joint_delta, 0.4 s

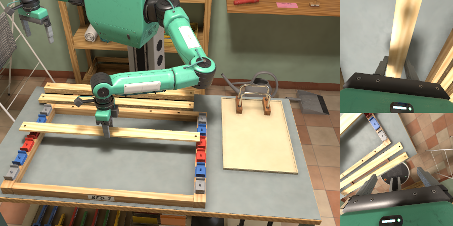R joints 115 36 -89 110 -66 97 -104, 487 -120 321, 0 0 -100, 0 -100 0, 110. L joints 76 47 -74 95 -99 96 -22, 623 278 92, -1 -1 -100, -93 -38 1, 44. Torso joints 593. Base. Camera 1377 935 1012, -67 -35 -65, -46 89 0

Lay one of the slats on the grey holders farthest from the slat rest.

R499501500501500499500500 L529434496269482486339490 T501 B500500500
